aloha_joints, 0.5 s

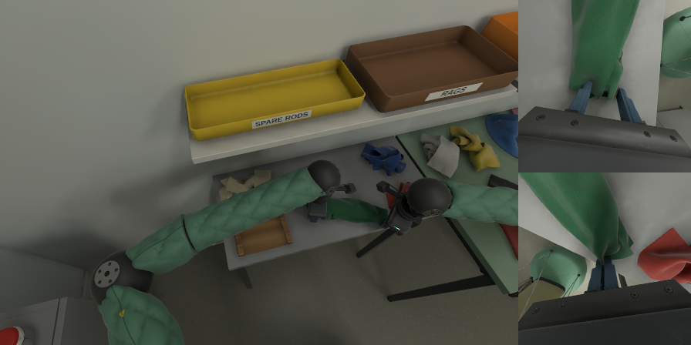R joints 77 57 -77 131 83 -92 29, 593 -208 15, 5 4 -100, 68 -73 0, 2. L joints 84 31 -84 112 88 -90 -31, 678 -7 21, -2 -7 -100, -93 36 0, 46. Torso joints 455. Base. Camera 417 211 748, 52 -9 -85, -21 -98 -3
[1.470, 0.549, -1.471, 1.947, 1.535, -1.577, -0.546, 0.42, 1.343, 1.000, -1.347, 2.279, 1.450, -1.614, 0.507, 0.02, 0.455, 0.000, 0.000, 0.000]

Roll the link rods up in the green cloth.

[1.464, 0.548, -1.475, 1.947, 1.527, -1.573, -0.547, 0.42, 1.342, 1.000, -1.347, 2.279, 1.450, -1.614, 0.506, 0.01, 0.455, 0.000, 0.000, 0.000]
